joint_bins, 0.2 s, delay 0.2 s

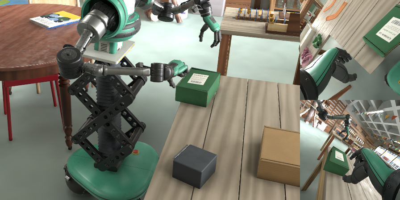R joints -22 67 19 114 -44 60 101, 379 -245 974, 16 54 -83, 25 79 56, 41, tips 15 8 124, 15 86 126, 6 43 74, -10 40 66, -22 39 59. L joints 36 51 -23 124 56 -98 27, 432 218 979, -22 6 -97, -94 26 23, 52, tips 15 -14 124, 21 -80 125, 4 -80 126, -12 -81 122, -28 -83 109. Torso joints 278. Base. Camera 669 -1776 1710, -23 85 -48, 96 27 3

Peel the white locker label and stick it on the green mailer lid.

128 128 128 128 128 128 128 109 128 128 128 128 128 128 128 128 128 128 128 128 128 128 128 119 137 140 133 128 127 143 138 128 128 128 128 128 128 128 128 128 128 128 128 128 128 128 128 128 128 128
